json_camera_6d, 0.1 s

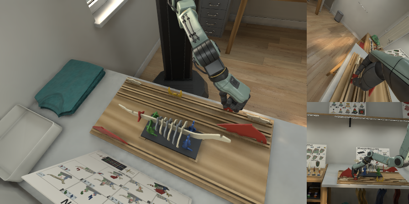R 314 17 641, 12 65 75, 85 32 -41, 1, tips 19 42 148, 21 72 150, 8 52 84, -14 49 74. Base. Camera 656, -14 -53 -84
{"arm": {"position": [0.314, 0.017, 0.641], "rotation": [0.512, -0.688, 0.515, 0.851, 0.325, -0.413], "gripper": 0.001, "thumb": [0.019, 0.042, 0.148], "index": [0.021, 0.072, 0.150], "middle": [0.008, 0.052, 0.084], "ring": [-0.014, 0.049, 0.074]}, "base": [0.000, 0.000, 0.000]}

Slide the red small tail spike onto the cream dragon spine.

{"arm": {"position": [0.297, 0.000, 0.611], "rotation": [0.549, -0.671, 0.498, 0.829, 0.358, -0.430], "gripper": 0.000, "thumb": [0.020, 0.050, 0.146], "index": [0.022, 0.065, 0.147], "middle": [0.008, 0.052, 0.080], "ring": [-0.014, 0.050, 0.071]}, "base": [0.000, 0.000, 0.000]}
